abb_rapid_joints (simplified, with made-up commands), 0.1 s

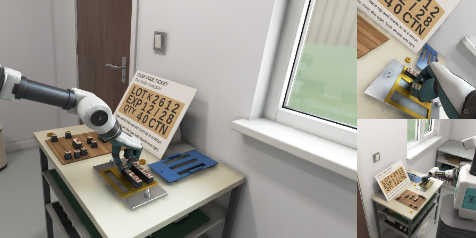R joints -2 52 61 61 -33 -7, 355 -659 48, 0 0 -100, 94 -34 0, 5, tips 15 32 124, 16 59 125, 7 45 63, -10 43 56, -22 42 51. Torso joints 461. Base. Camera -184 -1095 458, 85 42 -33, 48 -87 11
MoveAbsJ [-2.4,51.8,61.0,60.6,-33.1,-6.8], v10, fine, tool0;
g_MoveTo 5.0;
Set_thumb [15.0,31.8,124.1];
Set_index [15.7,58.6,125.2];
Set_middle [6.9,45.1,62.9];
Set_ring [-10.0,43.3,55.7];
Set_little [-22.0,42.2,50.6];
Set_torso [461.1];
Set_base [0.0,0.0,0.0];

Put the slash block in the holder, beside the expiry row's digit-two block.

MoveAbsJ [-2.2,51.6,60.8,60.5,-33.1,-7.1], v20, fine, tool0;
g_MoveTo 0.0;
Set_thumb [16.2,45.8,120.2];
Set_index [17.5,45.7,120.7];
Set_middle [6.8,44.6,63.1];
Set_ring [-10.3,42.7,55.9];
Set_little [-21.5,41.8,51.0];
Set_base [-0.1,0.0,0.0];
